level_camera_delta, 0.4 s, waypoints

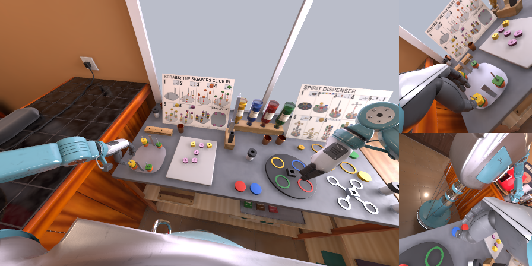R 356 419 185, 0 100 0, -89 0 -46, 10, tips 15 29 124, 16 65 125, 6 44 74. L -315 516 309, 0 100 0, -29 0 -96, 33, tips 15 -21 125, 22 -69 126, 4 -70 126. Base. Head 9 49. Camera 621, 0 75 66, 100 0 0

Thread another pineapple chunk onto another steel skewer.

R500500500500500500501t499500500i499500500m500500500 L534479512500502499513t500505500i499492500m500493500 B499500500 E500500
